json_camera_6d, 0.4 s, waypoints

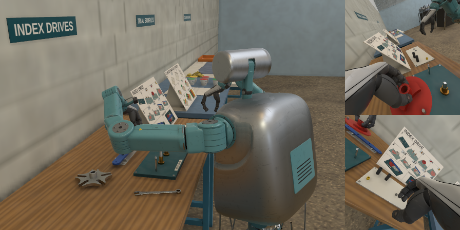R 205 -31 1789, 3 96 29, -91 -10 40, 34, tips 15 23 125, 24 72 126, 7 72 126. L -154 62 1533, 36 90 23, -9 28 -95, 22, tips 15 -25 124, 24 -61 125, 6 -63 125. Base. Camera 632, -2 -96 -29
{"right": {"position": [0.205, -0.031, 1.789], "rotation": [-0.412, 0.274, -0.869, -0.911, -0.097, 0.401], "gripper": 0.034, "thumb": [0.015, 0.023, 0.125], "index": [0.024, 0.072, 0.126], "middle": [0.007, 0.072, 0.126]}, "left": {"position": [-0.154, 0.062, 1.533], "rotation": [0.928, -0.324, -0.183, -0.089, 0.284, -0.955], "gripper": 0.022, "thumb": [0.015, -0.025, 0.124], "index": [0.024, -0.061, 0.125], "middle": [0.006, -0.063, 0.125]}, "base": [0.000, 0.000, 0.000]}

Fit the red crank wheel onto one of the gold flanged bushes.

{"right": {"position": [0.205, -0.032, 1.789], "rotation": [-0.412, 0.273, -0.870, -0.911, -0.098, 0.400], "gripper": 0.034, "thumb": [0.015, 0.022, 0.125], "index": [0.024, 0.072, 0.126], "middle": [0.007, 0.072, 0.126]}, "left": {"position": [-0.132, 0.049, 1.574], "rotation": [0.921, -0.305, -0.244, -0.156, 0.285, -0.946], "gripper": 0.007, "thumb": [0.018, -0.046, 0.118], "index": [0.022, -0.049, 0.122], "middle": [0.006, -0.054, 0.121]}, "base": [-0.005, 0.006, 0.064]}
